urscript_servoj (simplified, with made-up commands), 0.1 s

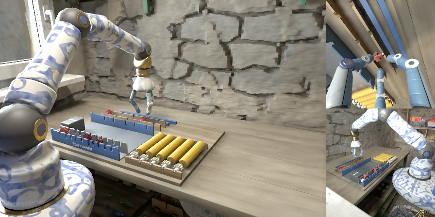R joints -20 45 -25 73 19 67 54, 617 54 81, -1 0 -100, 50 -87 -1, 37, tips 0 -27 147, 23 13 147, -23 13 147. Torso joints 459. Base. Camera -223 -541 433, 81 49 -32, 51 -86 -3
servoj([-0.3469, 0.7883, -0.4296, 1.2739, 0.3276, 1.1614, 0.9476])
rq_move(189)
set_thumb([0.000, -0.027, 0.147])
set_index([0.023, 0.013, 0.147])
set_middle([-0.023, 0.013, 0.147])
set_torso([0.459])
set_base([0.000, 0.000, 0.0000])

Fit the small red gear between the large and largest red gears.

set_thumb([0.000, -0.026, 0.147])
set_index([0.023, 0.014, 0.147])
